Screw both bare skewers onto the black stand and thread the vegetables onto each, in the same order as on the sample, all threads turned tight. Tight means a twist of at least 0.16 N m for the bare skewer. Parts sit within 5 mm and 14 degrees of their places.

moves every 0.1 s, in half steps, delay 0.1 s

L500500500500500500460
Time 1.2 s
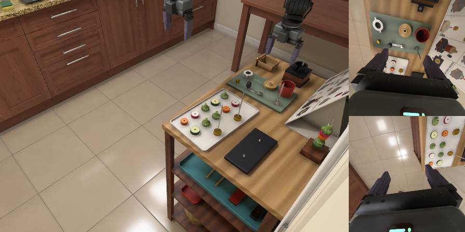C545 R504615478500600500570500428094e522587561 L606639474500600500570500429094e655593549

R492504512497500503500 L491500501497514501460
R478508528493500508500 L475498504494538504460
R461514550490500511500 L461496510491560507500
R450516565484500516500 L450496510484576509500
R443518573483500518500 L445496511480586508462
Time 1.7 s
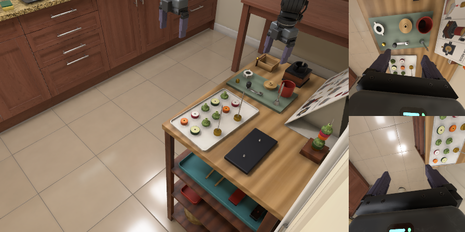C545 R497617486493600493570500428094e520591569 L599638475495600495541497409074e654593550

R444520576486500516500 L443496512479588505500
R443518573487500513500 L442494509478588503500
R444518576490500509500 L444494510475588500500
R446518577493500508500 L442494508471586498500
R446520577495500507500 L444494508471584498500
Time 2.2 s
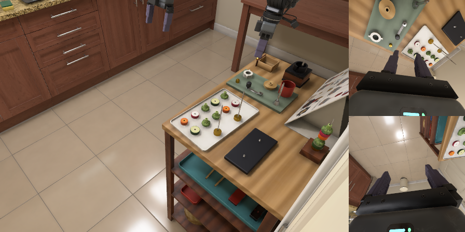C545 R481622507481596481570500428094e519599595 L583637478483597482459477412044e658591550

R447520575497500503500 L444492510470582496500
R450518572497500501500 L444494510468576493500
R454516567497500503500 L449494506469574491500
R450516572 L447496511470578488500
R445518578499500504500 L445498517472580482500
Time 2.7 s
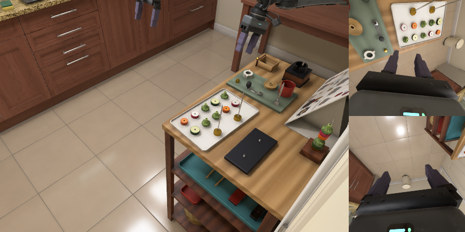C545 R467627528478595477570499429094e531602607 L568635481472592472410464475044e674588511

R447518573 L447496511472580478500
R454516567499502502500 L447496513473580474500
R466512550499502502500 L445494513475580474500
R481508530 L449496514476572477500
R492504512 L463498508481556481500
